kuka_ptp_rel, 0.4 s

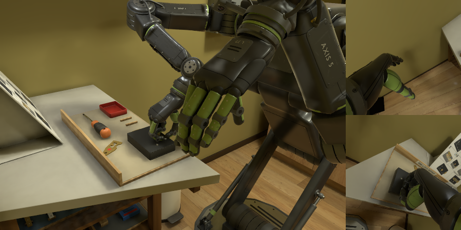R joints 96 30 -120 126 -138 80 -62, 416 -98 33, -1 0 -100, 99 -16 -1, 0, tips 18 36 106, 19 55 108, 6 44 67, -10 42 59, -21 41 54. L joints 63 22 -18 98 31 -115 22, 558 226 265, 0 0 -100, -100 0 0, 96, tips 15 12 123, 21 -106 124, 4 -106 125, -13 -107 122, -28 -104 102. Torso joints 397. Base. Camera 833 482 470, -55 -71 -44, -80 60 2

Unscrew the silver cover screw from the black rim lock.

R: PTP_REL {A1 2.67, A2 10.37, A3 -3.69, A4 -0.71, A5 -4.09, A6 -27.52, A7 -33.86}
R: SET_thumb({thumb_x 0.0, thumb_y 1.9, thumb_z -1.0})
R: SET_index({index_x -0.6, index_y -2.6, index_z -1.2})
R: SET_middle({middle_x 0.0, middle_y 1.3, middle_z -1.5})
R: SET_ring({ring_x 0.4, ring_y 0.9, ring_z -1.4})
R: SET_little({little_x -0.5, little_y 1.0, little_z -2.7})
L: PTP_REL {A1 -0.12, A2 0.00, A3 -0.03, A4 0.01, A5 -0.04, A6 0.10, A7 0.01}
SET_torso({t1 0.9})
